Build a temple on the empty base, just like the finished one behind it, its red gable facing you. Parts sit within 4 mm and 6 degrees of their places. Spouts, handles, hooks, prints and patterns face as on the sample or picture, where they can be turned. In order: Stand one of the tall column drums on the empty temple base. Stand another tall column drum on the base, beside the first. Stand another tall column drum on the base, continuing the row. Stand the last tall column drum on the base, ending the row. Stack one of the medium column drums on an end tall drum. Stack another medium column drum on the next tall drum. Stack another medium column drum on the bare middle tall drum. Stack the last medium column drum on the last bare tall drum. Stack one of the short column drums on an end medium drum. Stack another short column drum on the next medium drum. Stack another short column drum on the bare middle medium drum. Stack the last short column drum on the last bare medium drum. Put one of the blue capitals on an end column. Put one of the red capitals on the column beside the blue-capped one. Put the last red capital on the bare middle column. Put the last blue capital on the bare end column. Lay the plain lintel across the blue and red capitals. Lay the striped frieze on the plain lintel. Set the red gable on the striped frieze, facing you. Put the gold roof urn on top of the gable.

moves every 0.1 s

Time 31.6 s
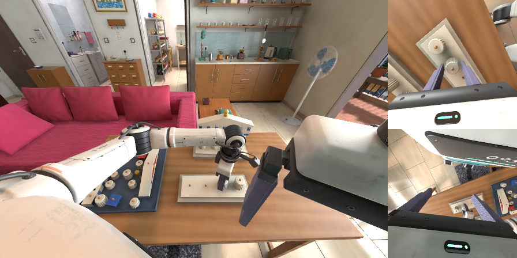C538 R536558257500600500413500549128e606508236 L532636323500600499454499411053e457569321

L500493500
L500487500
L497480501
L491476502
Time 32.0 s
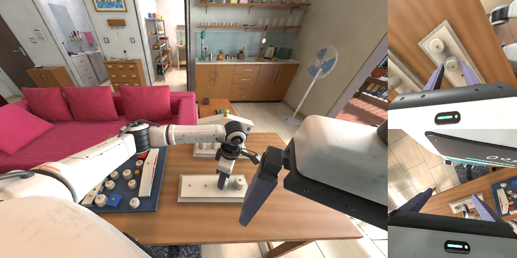C538 R536558257500600500413500549128e606508237 L532630323500600499454499411053e457567322

L478479505
L463487508500500500500
L453494511
L449499512500500500500
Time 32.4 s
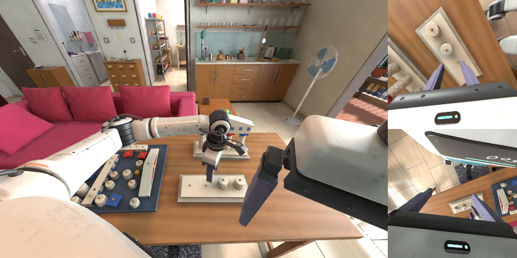C538 R536558257500600500413500549128e606508236 L517624327501600500454500411053e442563324

L447501512
L446502511
L446502511500501501500
L447503512
